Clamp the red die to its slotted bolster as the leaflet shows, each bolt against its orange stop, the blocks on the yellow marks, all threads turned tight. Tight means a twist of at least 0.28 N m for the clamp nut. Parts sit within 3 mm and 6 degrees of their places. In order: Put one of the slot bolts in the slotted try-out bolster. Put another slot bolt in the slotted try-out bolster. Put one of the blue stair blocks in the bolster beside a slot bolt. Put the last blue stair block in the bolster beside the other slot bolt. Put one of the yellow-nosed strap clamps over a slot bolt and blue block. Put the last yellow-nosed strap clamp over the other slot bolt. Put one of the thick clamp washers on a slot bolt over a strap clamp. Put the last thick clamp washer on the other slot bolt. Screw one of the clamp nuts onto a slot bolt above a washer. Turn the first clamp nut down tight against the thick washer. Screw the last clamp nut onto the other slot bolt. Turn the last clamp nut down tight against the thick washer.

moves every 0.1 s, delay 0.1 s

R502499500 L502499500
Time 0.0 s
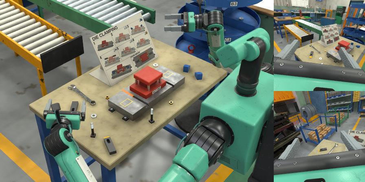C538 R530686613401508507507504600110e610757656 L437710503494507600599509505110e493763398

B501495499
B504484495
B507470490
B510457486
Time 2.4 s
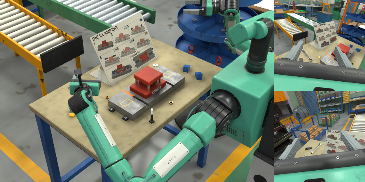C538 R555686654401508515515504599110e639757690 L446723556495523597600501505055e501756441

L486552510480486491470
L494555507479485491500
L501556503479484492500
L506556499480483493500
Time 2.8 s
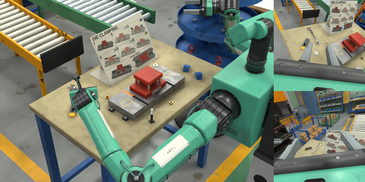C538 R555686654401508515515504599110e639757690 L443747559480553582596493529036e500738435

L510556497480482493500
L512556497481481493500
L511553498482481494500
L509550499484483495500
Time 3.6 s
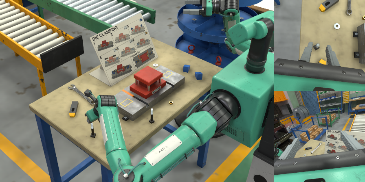C538 R555686654401508515515504599110e639757690 L448785559463582543575499566036e495755447

L502502499499499500500
hold
hold
hold
hold
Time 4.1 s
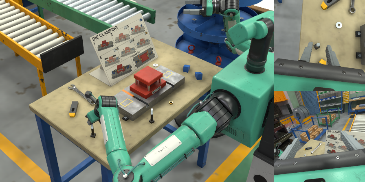C538 R555686654401508515515504599110e639757690 L448785559462583542574500567036e495755447

hold
L502498500
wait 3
L500503500
L499507501
L497513503
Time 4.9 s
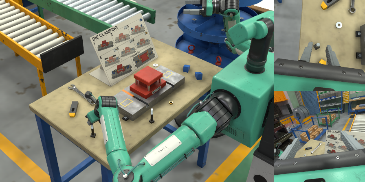C538 R555686654401508515515504599110e639757690 L448787559462583542574500567036e495756448

L495517504
L496516503
L498511502
L499507501
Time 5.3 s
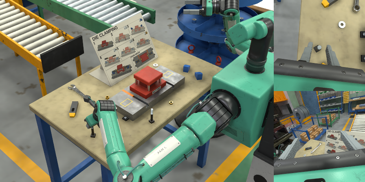C538 R555686654401508515515504599110e639757691 L446794560463583542574500567036e495759449

L500504501
hold
hold
L501499500500500500464
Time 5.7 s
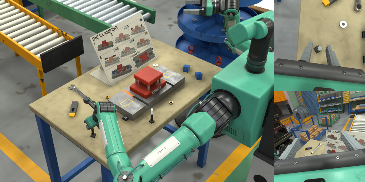C538 R555686654401508515515504599110e639757691 L446795561462583542574500567036e495760450

hold
hold
hold
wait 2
L502495500
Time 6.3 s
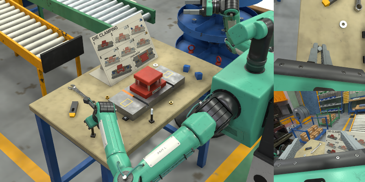C538 R555686654401508515515504599110e639757690 L445795561463583542574500567010e495760450

L505490501
L515482506500503500500
L526475511500505500500
L539472518500508501500
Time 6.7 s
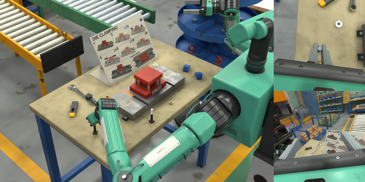C538 R555686654401508515515504599110e639757690 L451789563464583543577500564010e494760451

L548474523500511500500
L553478526500512500500
L554482527500512500500
L556485528500512500500
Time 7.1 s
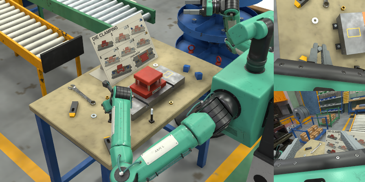C538 R555686654401508515515504599110e639757691 L473779575472583549587500550010e491764460

L556487528500512500500
L556491529500512500500
L556495530500512499500
L554502531500512499500
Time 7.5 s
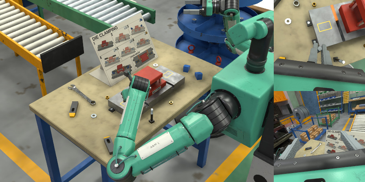C538 R555686654401508515515504599110e639757691 L497776588481583553594500534010e487771479

L551509531501512500500
L541518529501511500500
L531526525500510500500
L518525517500507500500
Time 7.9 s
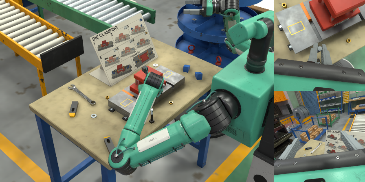C538 R556686655401508515515504599110e639757691 L515783601490583555598500518010e489780495

L508519509501504500500
L502509503
hold
L501499499
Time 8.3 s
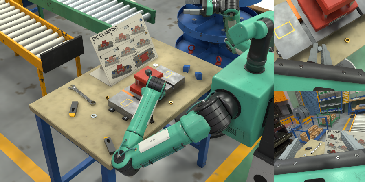C538 R556686654401508515515504599110e639757691 L517789604492583556599500514010e490783495

hold
hold
L499499501
L498499502
L497498504
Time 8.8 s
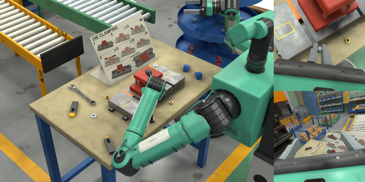C538 R556686654401508515515504599110e639757691 L516789605492583556599500514010e490783496

L496498505500500499500
L497499504
L498500502500500500500
L499500501
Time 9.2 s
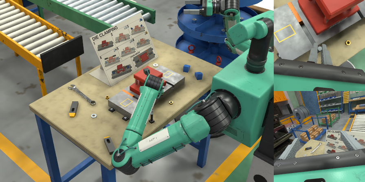C538 R556686655401508515515504599110e639757691 L514789607493583556599499514010e490783497

hold
L500500500
hold
L500500500
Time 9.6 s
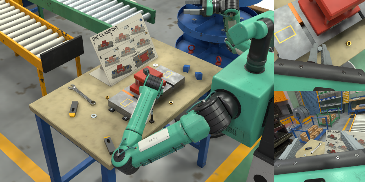C538 R556686654401508515515504599110e639757691 L514789607492583556599500514010e490783497

hold
L500500499
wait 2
L500500500
L499499501
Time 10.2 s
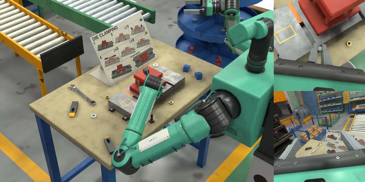C538 R556686654401508515515504599110e639757690 L514789607493583556599499514010e490783497

L495499505
L490498509
L485498514
L480498518
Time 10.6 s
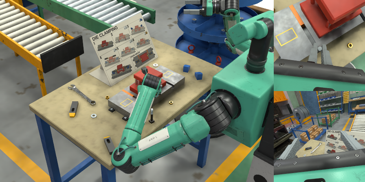C538 R556686654401508515515504599110e639757691 L511789610493583555599499514010e490782500

L478498520
L479498519
L481498518
L484498515
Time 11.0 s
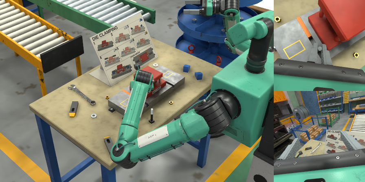C538 R556686655401508515515504599110e639757691 L500789620493583555599499514010e488780506

L488498510
L493499506
L497499503
L498499501
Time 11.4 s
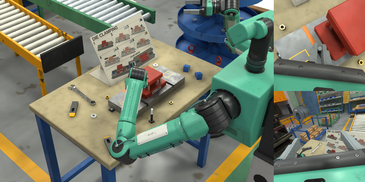C538 R556686654401508515515504599110e639757691 L496789623493583556599500514010e488780508

hold
hold
hold
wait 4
R498505494500500499500 L500499499500500500522
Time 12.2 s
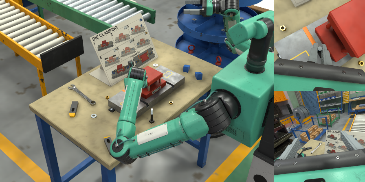C538 R556686654401508515515504599110e639757691 L496789624493583556599499514010e488780508

R495514488500500497460 L500498499
R490525480499500493460 L500496499
R485535472498500490460 L500492499
R482542467498500488462 L499485498
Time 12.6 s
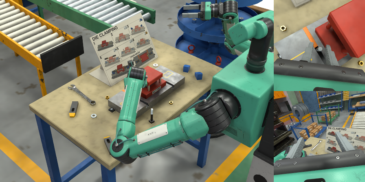C538 R552694648402515515516504599063e634758689 L495788624493583555599499514032e488779509

R481546465498500486500 L496478497500499500500
R482547464498500485500 L488471492499495500500
R483547464497501485500 L480467486499491500500
R483546465497500485500e474497491 L469467480499486500500
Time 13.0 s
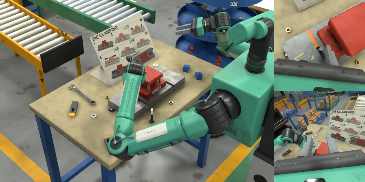C538 R543718631409538515517504598036e621760684 L490776620489583554598499521032e484773509

R482546465498500484500e480485498 L460469476498483500500
R483547465498500484500e481479499 L456471474498481500500
R484547465497500485500e479479496 L455473472499480500500
R484546466497500485500e477481495 L454475472500481501500
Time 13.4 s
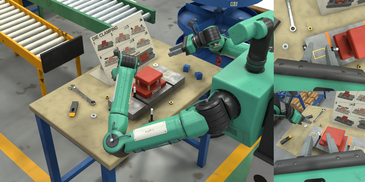C538 R535738616420558514518502598036e611752682 L471764609475584547588500547032e481765504

R484546466497500485500e471494486 L453477472500481501500
R484546466497500485500e470496483 L453479471500480501500
R484546467497499485500e473498483 L453481471501481502500
R485546468497500485500 L456484473502483502500
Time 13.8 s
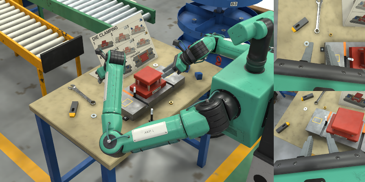C538 R529757603433573512519501598036e598749675 L453756598463584540573500568032e478759497

R486547468497500485500 L461489476502485502500
R486544470497500487500 L472495483501490502500
R487541474498500489500 L483499489500495501500
R491530483499500492500 L494500496500498501500
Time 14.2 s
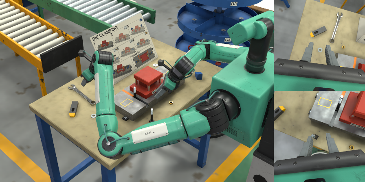C538 R521779588452587510520500598036e588757663 L437752588454582533559500581032e478756493

R495519490499499496500 L499499499
R499508496
hold
hold
